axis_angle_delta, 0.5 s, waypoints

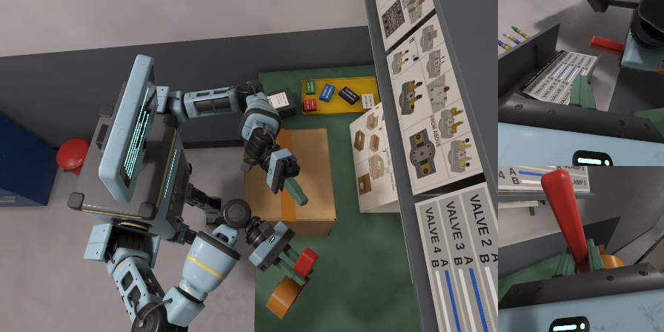R 563 -277 1398, 81 -56 -20, -47 -80 36, 22. L 547 -115 1457, 58 -78 21, -15 -37 -92, 0. Base. Camera 546 -339 2171, -17 38 -91, 98 13 -13

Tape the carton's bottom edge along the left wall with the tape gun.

right position: -0.4 0.4 0.3; rotation: -1.00 -0.04 -0.04 0.4; gripper: 0.0
left position: -0.3 0.3 0.2; rotation: -0.57 -0.82 0.03 0.2
base: -5.9 2.5 13.4
